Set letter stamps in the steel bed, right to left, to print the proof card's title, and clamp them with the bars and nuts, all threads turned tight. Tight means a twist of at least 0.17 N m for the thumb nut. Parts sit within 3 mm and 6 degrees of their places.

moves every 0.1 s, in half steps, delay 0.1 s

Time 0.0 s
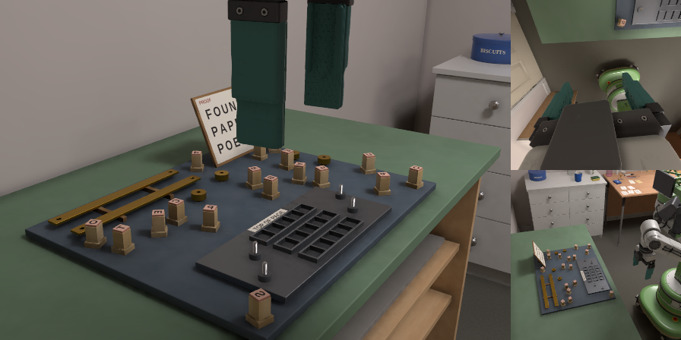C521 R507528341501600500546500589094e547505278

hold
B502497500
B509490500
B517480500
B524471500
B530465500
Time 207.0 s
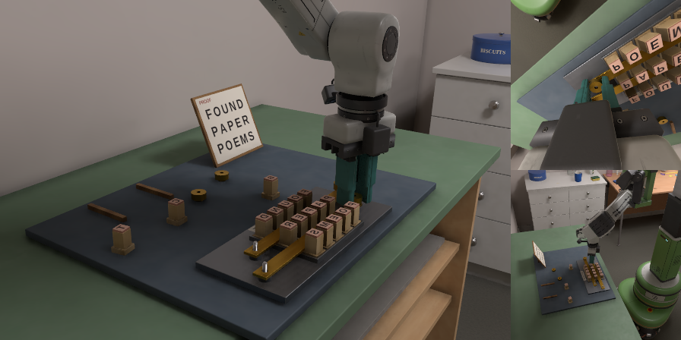C521 R536588439499600501415500448024e492475393

hold
hold
hold
hold
hold
R500496500
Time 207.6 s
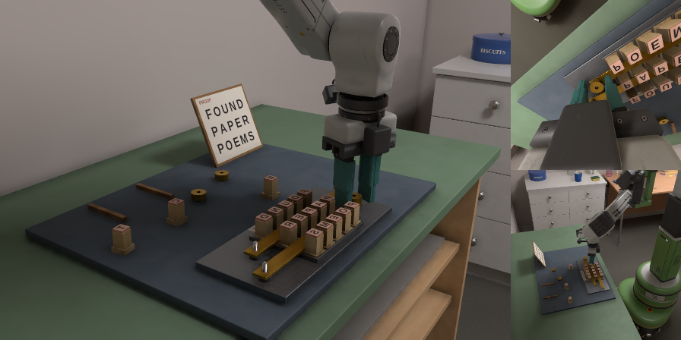C521 R537588439499600501415500448034e492475393

R498482501
R495466504500494500500
R483454512500470500500e501456497
R466452523500442500500e502446504
R451466534500418500500e501454513
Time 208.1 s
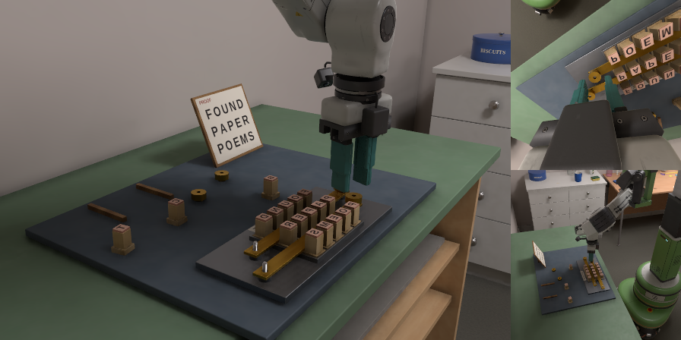C521 R534580440499600501423500436034e492470392

R442484542500402500500e500480504
R438496544499396498500e499500498
R438502544500394500500e499522494
R438504544500394500500e500534489
R438506542500394500500e499538494
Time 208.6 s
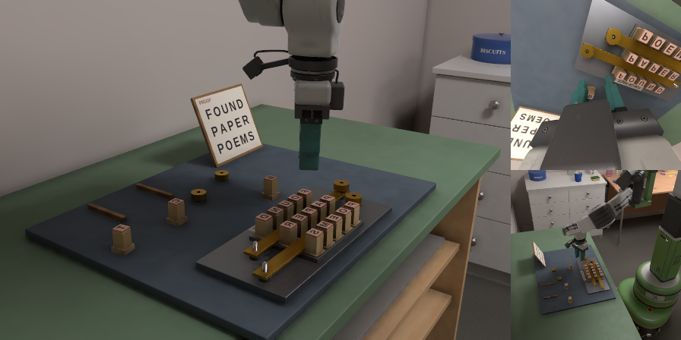C521 R519577452499600500504500400034e492466393

R438508542500394500500e498534501
R438512544500394500500e499538507
R438512544501394502500e498536512
R438512544501394502500e499536518
R439512546500394500500e499534522
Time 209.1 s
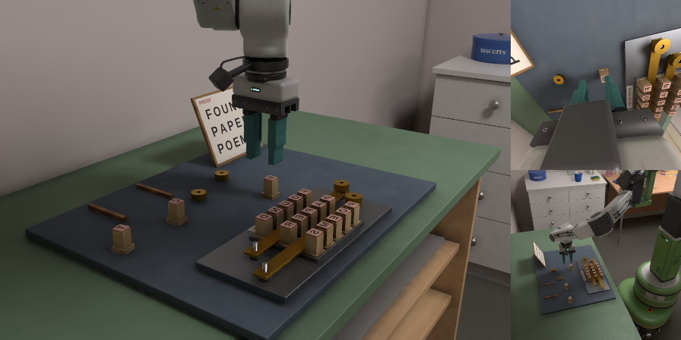C521 R502580463500600499585500448034e492476394

R438514544500396500500e499532529
R441518541501400502500e500530530
R447518538501408502500e501528532
R464522527500434500500e502526525
R479524516502462499500
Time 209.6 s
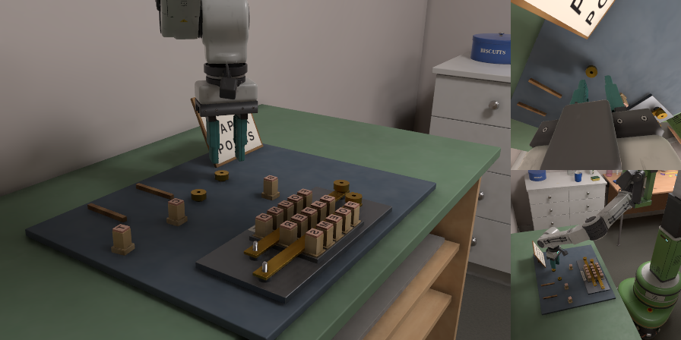C521 R487584474500600499594500534034e492484401

R492516506501484502500
R497504503501496502500
hold
hold
R502510499
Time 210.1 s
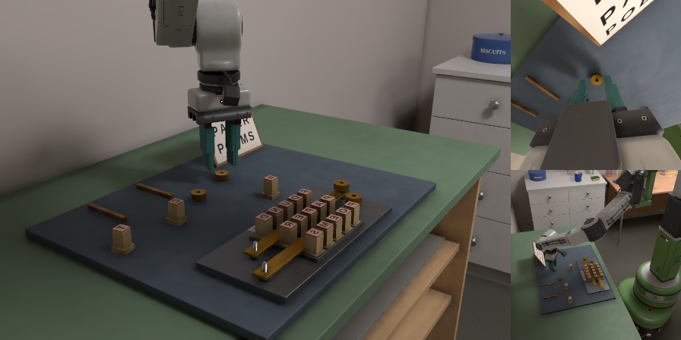C521 R485587475500600499590500545034e492488404

R504522498
R504528500
R500526500
R500516500
R500506500
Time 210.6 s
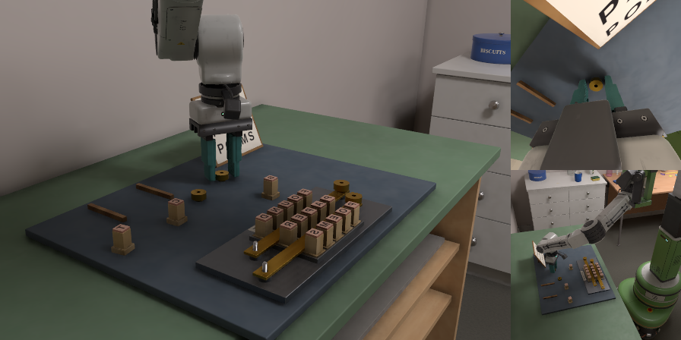C521 R486593475500600499590500544034e493491405

hold
hold
R500498500500500500466
hold
hold
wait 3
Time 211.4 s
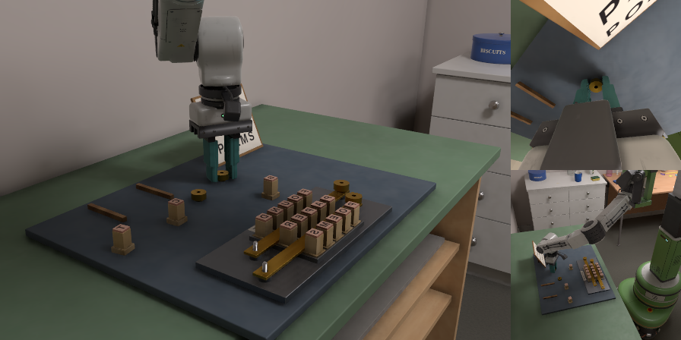C521 R486593475500600499590500544025e493492405

hold
hold
R501492497500498500500
R501476493500496500500
R505464472500476500500e495470469
R514460437500442500500e498462435
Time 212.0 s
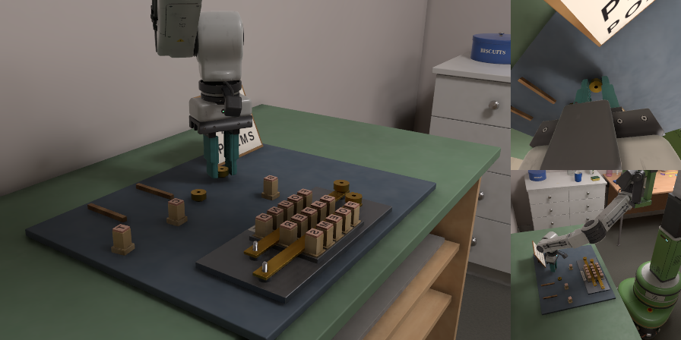C521 R486590474500600500588500547024e493491404

R521464406499414498500e506466408
R523472392501400497500e516472395
R526480389501396497500e529490385
R525484387499396498500e545512372
R523486388499396498500
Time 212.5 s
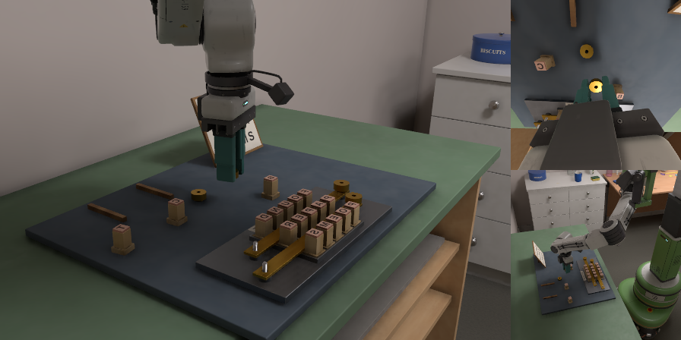C521 R491582448501600500525500597024e496483379

R523488388499394498500e571528376
R523488388500394500500e583528379
R523490388500394500500
R523496392499398498500
R523504396499404498500e589510418
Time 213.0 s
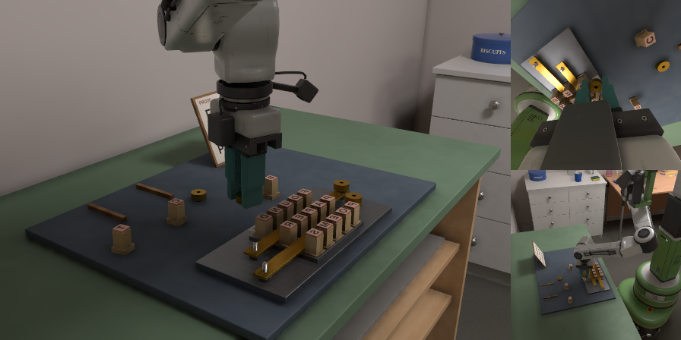C521 R497579419500600501434499575024e516489347

R518512420500426500500e571510443
R509522455500458500500
R504522483500482500500
R502512495
hold
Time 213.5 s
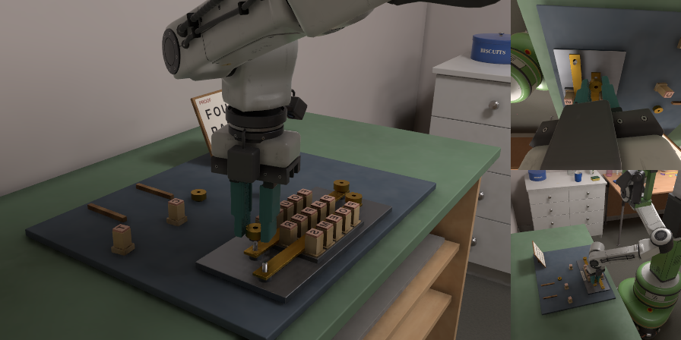C521 R500583404500600501407500538024e531492334

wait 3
R498502501
R498504501
R500508500
R500508500
R500510500
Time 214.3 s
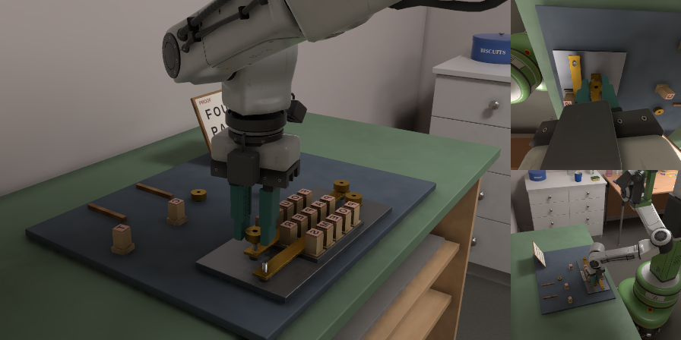C521 R500585404500600501408500538024e531493334

R500510500
R500508500
R500504500
R500504500
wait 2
R500504500498546501500
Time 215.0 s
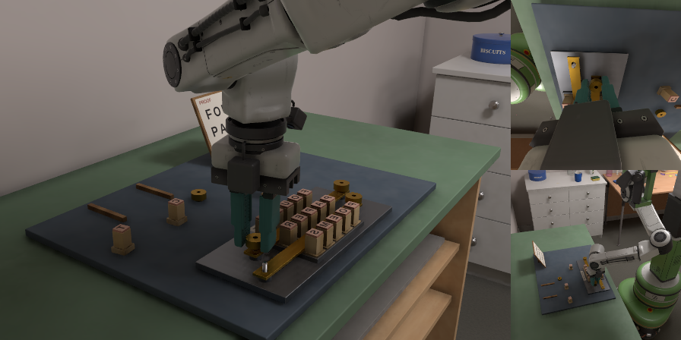C521 R500587404500600501408500538024e531495334

R500504500498592501500e470462511
R500504500500612500500
R500504500500614500500e482480510
R500504500498616501500e493494503
R500504500499616503500e499504503
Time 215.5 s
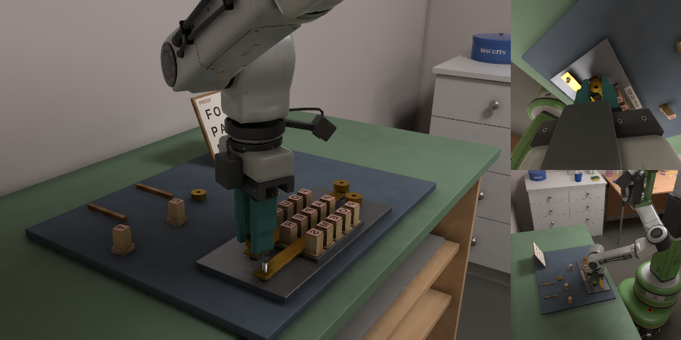C521 R500587404501600501457500590024e526488336

R500504500501616502500e495498504
R500504500500614500500e497502503
R500504500498614501500e500504500
R500504500499616503500e500502500
R500502500501616502500e504506498
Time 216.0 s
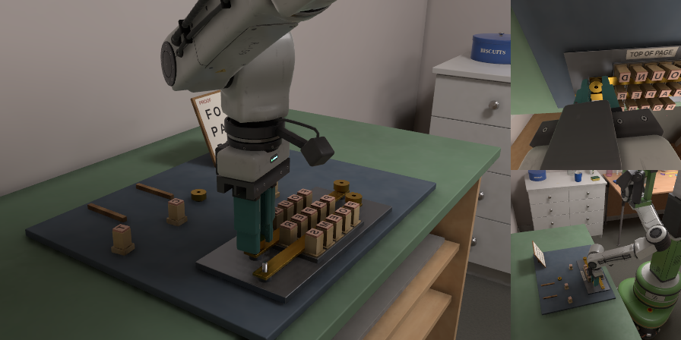C521 R500587404501600500556500583024e526488337

R502502499500616500500e502504499
R502502499498614501500e502504499
R500502500498614501500e502504499
R500502500498616501500e498500501
R500502500501616502500e498496501
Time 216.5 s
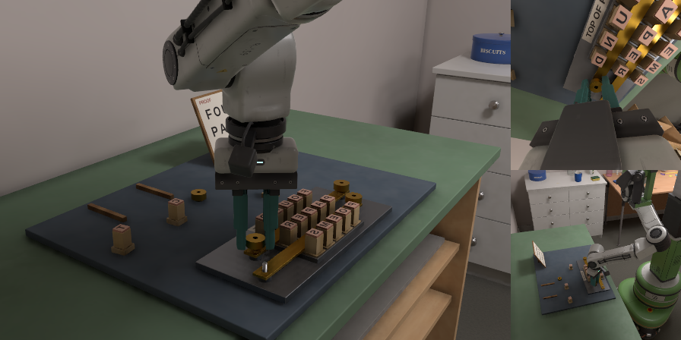C521 R500587404500600499600500494024e526488337

R500502500501614502500e496492502
R499502498501614502500e504502498
R499502498501614502500e504502498
R499502498501614502500e504502498
R500502500499616503500e506508498
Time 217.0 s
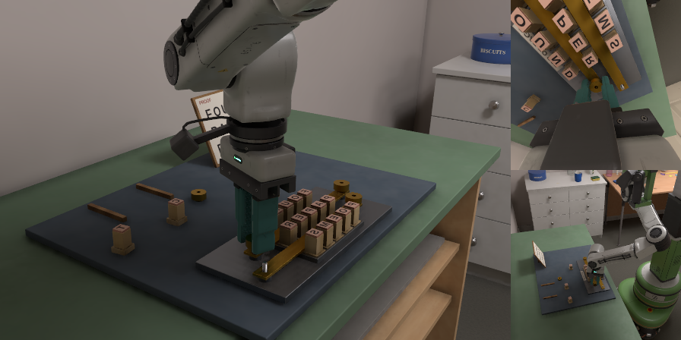C521 R500587404500600500545500411024e526487337

R500502500499616503500e502502499
R500502500501614502500e504504498
R500502500500606500500e496494502
R500502500500568500500
R500502500500526500500
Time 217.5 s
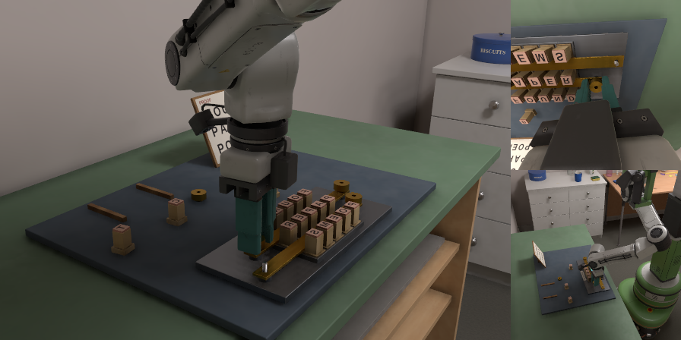C521 R500587404499600500447500415024e526487336

hold
hold
R500502500500498500510
R500502500500498500508
hold
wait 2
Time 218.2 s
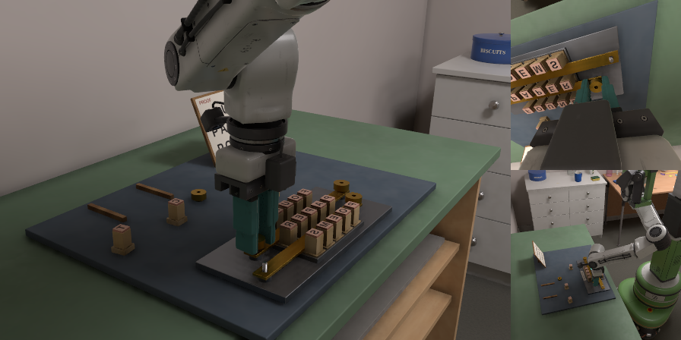C521 R500587404500600500437500422025e525486337

R500500500500500500500
R500498500500494500500
R500498500500456500500
R500500500500416500500
R500500500500396500500
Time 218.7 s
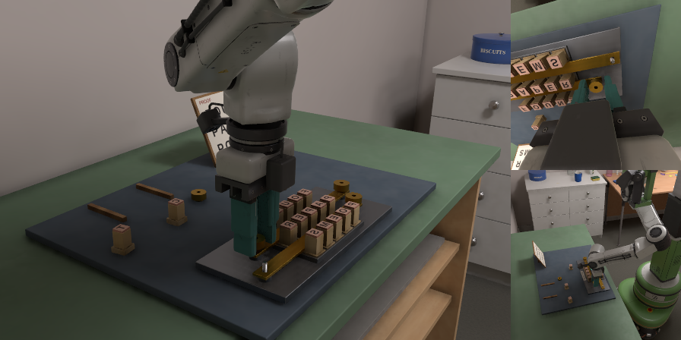C521 R500587404499600500448500415032e526488336

R500500500500394500500
R500500500500394500500
R500500500500394500500
R500498500500394500500
R502500499500392500500
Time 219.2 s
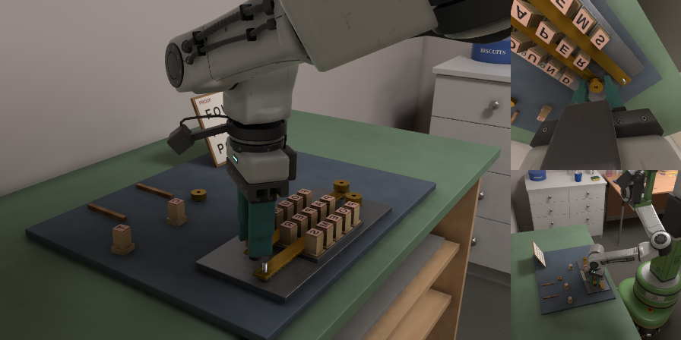C521 R500587404499600500540500408032e534500334

R500500500500392500500
R500500500500394500500
R500500500500394500500
R501500502500394500500
R500500500500394500500
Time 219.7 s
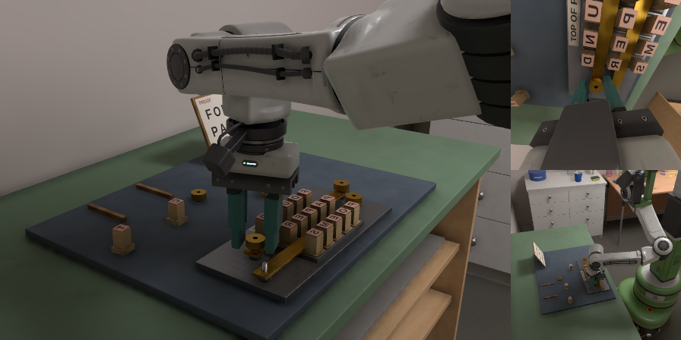C521 R500587404500600499598500483032e543513335

R500500500500394500500
R500498500502392499500
R500498500500392500500
R500500500500394500500
R501500502500394500500
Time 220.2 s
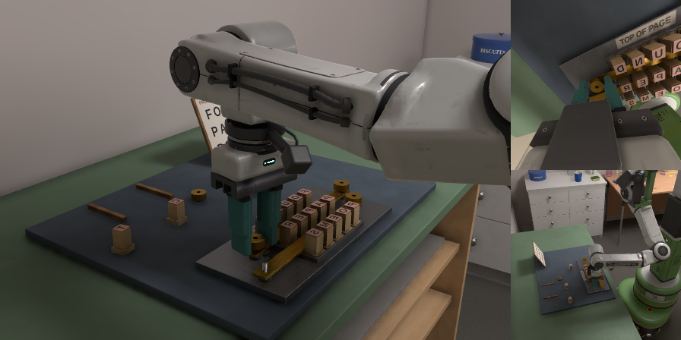C521 R500587404501600500569500573032e553528340

R500500500500394500500
R500500500500394500500e520530522
R500500500500394500500e507508506
R499500498500394500500e502500499
R500500500502392499500e502500499
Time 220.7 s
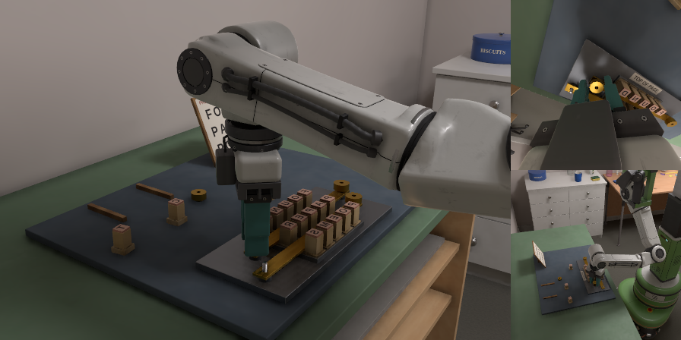C521 R500587404501600500479500598032e560539347

R500498500502392499500e503502501
R500498500500394500500e507508506
R500500500500394500500e506506504
R500500500500394500500e502500499
R501500502502400499500e501498497
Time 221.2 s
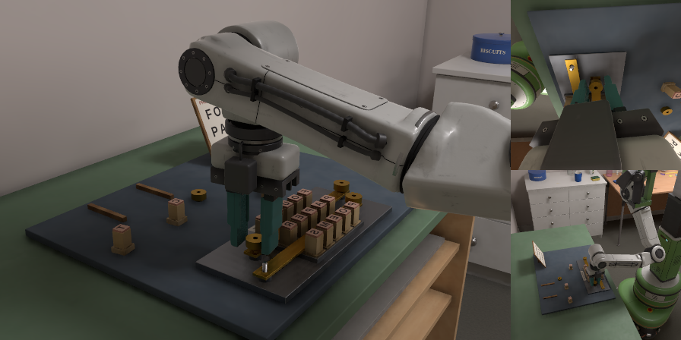C521 R500587404500600501407500536032e561540348

R501500502500436500500
R502500499500476500500
R500498500
hold
R500500500500500500468
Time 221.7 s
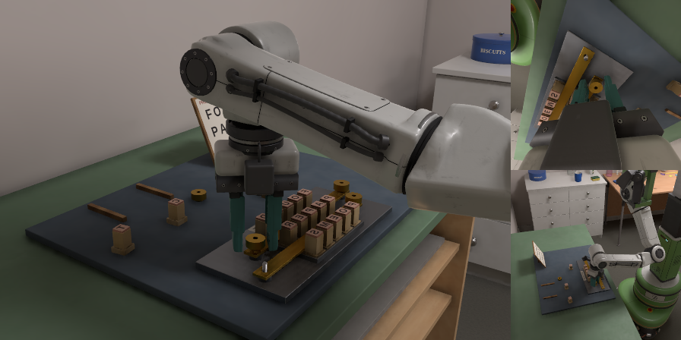C521 R500587404500600501401500489032e562540349

hold
hold
hold
R498498501
hold
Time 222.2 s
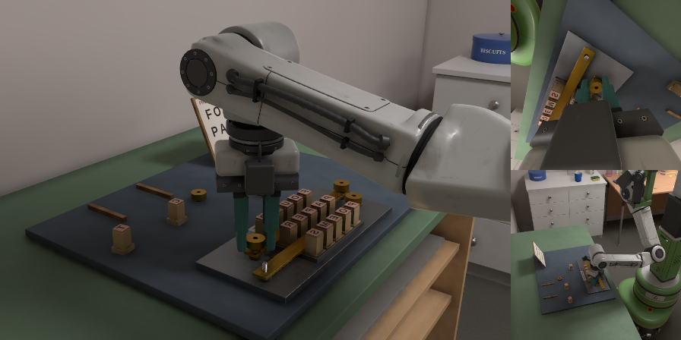C521 R501587404500600501401501489024e562540349

R498498501501508502500
R498498501501544502500e481472476
R498498501500584500500
R498498501498604501500
R500498500499608503500
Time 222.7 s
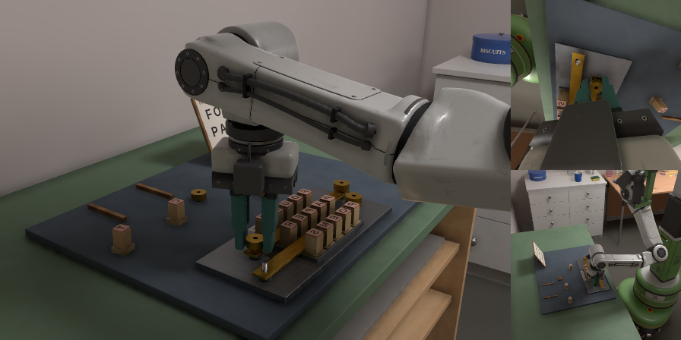C521 R500587404501600501404500529024e558535344

R500498500501608502500e460438467
R501498502500606500500
R501498502498606501500
R502498499498606501500
R502498499500608500500
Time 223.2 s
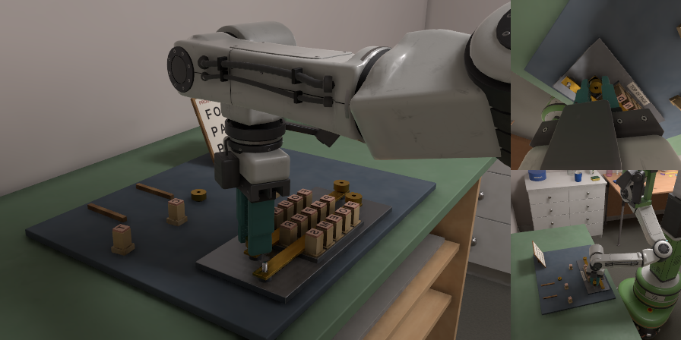C521 R500587404500600500471500596024e548520337

R502498499500608500500e458440490
R502498499498606501500
R502498499498606501500
R502498499498606501500
R502498499498608501500
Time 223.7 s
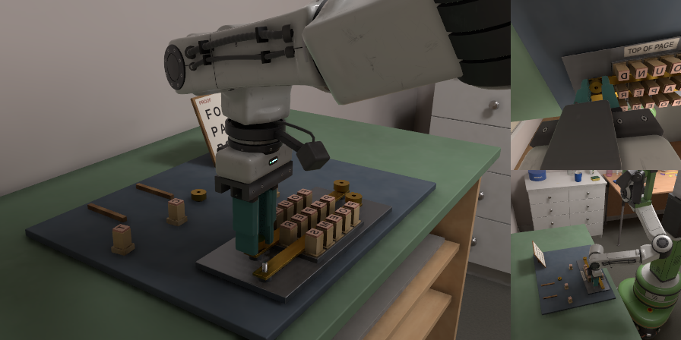C521 R500587405500600500564500577024e538506334

R501498497498608501500
R501498497498606501500e464446507
R501498497498606501500
R501498497498608501500
R501498497499608503500
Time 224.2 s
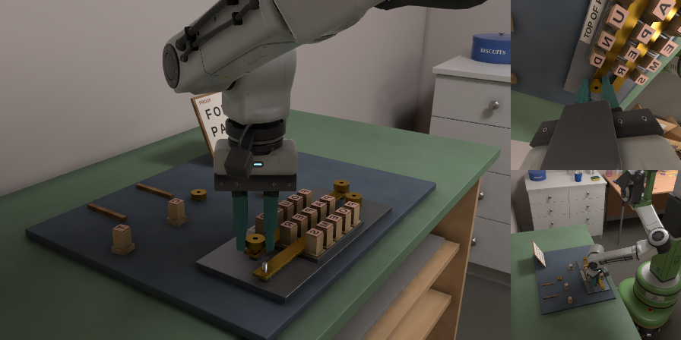C521 R500587405501600500599499490024e529493335

R499498498499606503500e491486504
R499498498499606503500e498496501
R499498498499606503500e500498500
R499498498499608503500e504502498
R499498498499608503500e502500499
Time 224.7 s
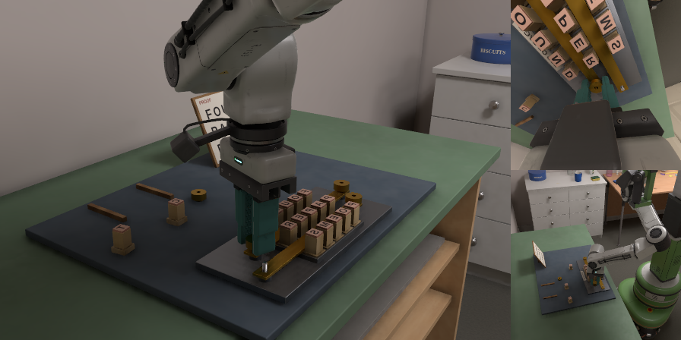C521 R501587404500600500547500412024e526488336

R497498499499606503500e500498500
R497498499501606502500e498494501
R497498499501608502500e504502498
R498498501501600502500e498494501
R498498501501564502500
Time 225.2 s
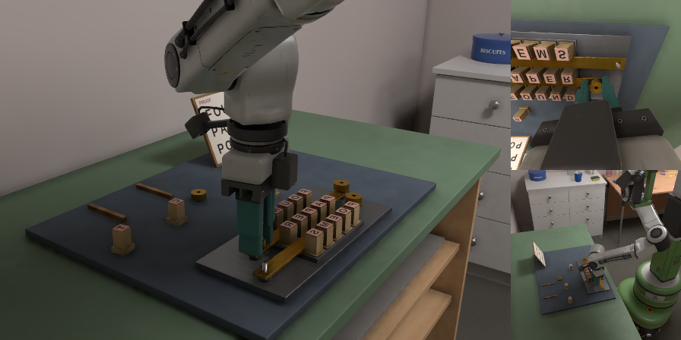C521 R501587404500600500453500412024e526488336

hold
R498498501500504500500
hold
hold
R498498501501500502510
R498498501501498502508
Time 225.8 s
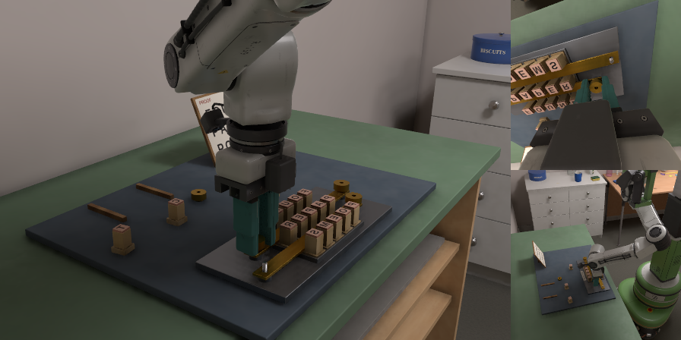C521 R500587404500600500437500422024e525487337

R498498501500498500500
hold
hold
hold
R502500499500492500500
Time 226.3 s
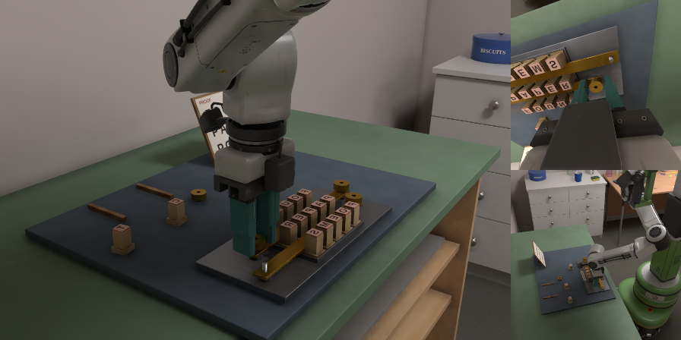C521 R500587404500600501437500422032e525486337

R500500500500456500500
R500500500500418500500
R500500500500398500500
R500500500500394500500
R502500499500394500500e535552491
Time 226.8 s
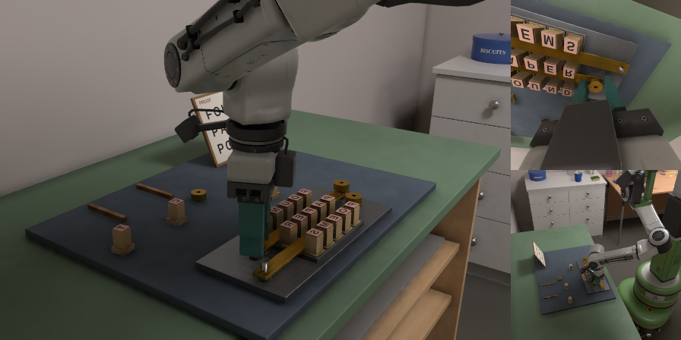C521 R500587404499600500492500400032e529492335

R502500499500394500500
R500498500500392500500
R498500501500392500500
R500500500500394500500
R502500499500394500500
